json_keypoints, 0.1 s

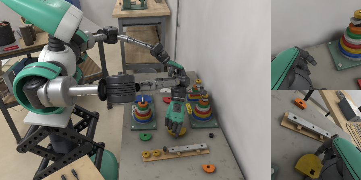R 566 -157 835, -6 1 -100, -23 -97 0, 37, tips 15 10 124, 15 81 125, 7 44 74, -10 40 66, -22 39 60. L 626 195 867, 6 -41 -91, -99 -13 0, 40, tips 16 -9 124, 15 -84 126, 7 -43 74, -10 -40 66, -22 -39 60. Base. Camera 423 -850 1531, -3 83 -56, 100 1 -5
{"right": {"points": [574.1, -158.6, 955.2, 572.9, -129.5, 835.3, 559.9, -185.0, 835.5], "thumb": [15.2, 10.4, 124.4], "index": [15.3, 81.0, 125.3], "middle": [6.6, 43.8, 74.3], "ring": [-9.8, 40.3, 65.7], "little": [-21.5, 38.9, 59.9]}, "left": {"points": [619.0, 245.0, 976.5, 596.2, 191.4, 867.4, 655.3, 199.4, 867.4], "thumb": [15.5, -9.0, 124.2], "index": [15.1, -84.0, 125.6], "middle": [6.7, -43.3, 73.6], "ring": [-9.6, -39.9, 66.1], "little": [-21.6, -39.4, 59.6]}, "base": [0.0, 0.0, 0.000]}

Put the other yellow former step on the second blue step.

{"right": {"points": [574.2, -158.5, 955.6, 572.5, -132.0, 835.8, 560.8, -182.1, 835.9], "thumb": [15.2, 13.2, 124.4], "index": [15.3, 76.0, 125.3], "middle": [6.6, 43.8, 74.4], "ring": [-9.9, 39.7, 65.0], "little": [-21.2, 39.2, 59.1]}, "left": {"points": [619.0, 245.1, 976.2, 596.1, 191.5, 867.1, 655.3, 199.5, 867.1], "thumb": [15.6, -8.3, 124.2], "index": [15.1, -84.2, 125.6], "middle": [6.7, -43.3, 73.7], "little": [-21.4, -39.4, 59.7]}, "base": [0.0, 0.1, 0.000]}
